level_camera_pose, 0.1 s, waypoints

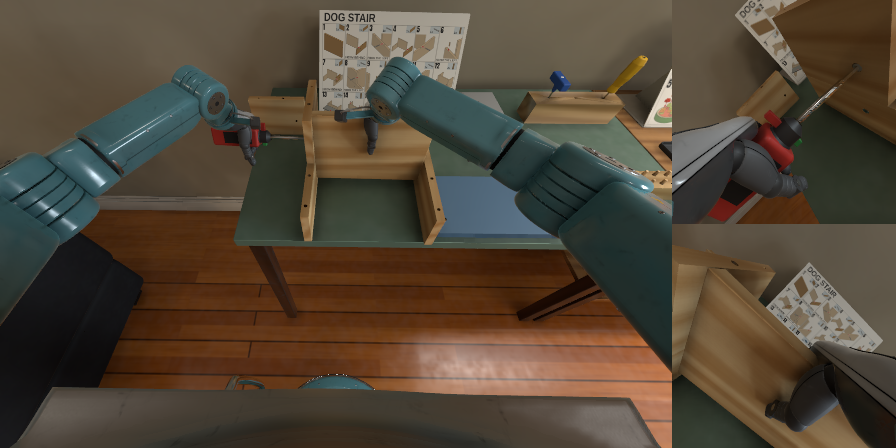R 82 431 524, 0 100 2, 5 -2 100, 11, tips 15 24 124, 21 49 125, 5 50 125. L -209 468 526, 0 99 -12, -7 -12 -99, 0, tips 21 -24 126, 20 -38 102, 5 -33 90. Base. Camera 1366, 0 83 56, 100 0 0
R520608381500600502505498600011t500500500i500500500m500500500 L448617381500599488493488401000t500500500i500500500m500500500 B500500500

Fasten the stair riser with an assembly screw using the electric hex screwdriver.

R518608380500600501505499600000t506544479i496470481m501484491 L447617382499600491492491401000t504483498i499507495m499507484 B500501500
